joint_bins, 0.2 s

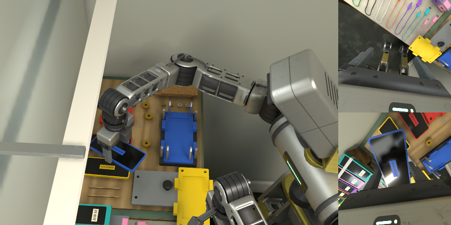R joints 94 45 -78 78 -91 105 -96, 517 -282 1018, 1 -1 -100, -77 -64 0, 74. L joints 109 30 -81 111 -67 101 -95, 346 75 1075, 0 0 -100, 0 -100 0, 110. Torso joints 377. Base. Camera 655 486 2103, -23 -60 -76, -95 31 4

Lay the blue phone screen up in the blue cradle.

130 158 130 167 139 133 165 149 127 128 127 129 127 127 128 255 130 128 128 128
